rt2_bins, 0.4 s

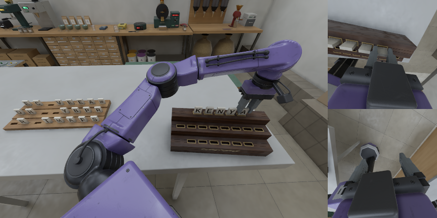R 431 -519 1386, 0 0 -100, -17 -99 0, 94. L 582 71 1201, 0 0 -100, 67 -74 0, 29. Base. Head 45 46. Camera 107 57 1557, 49 49 -72, 71 -71 0

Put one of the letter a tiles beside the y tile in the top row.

0 128 128 128 128 128 128 0 128 128 126 128 128 128 150 128 128 128 128 128
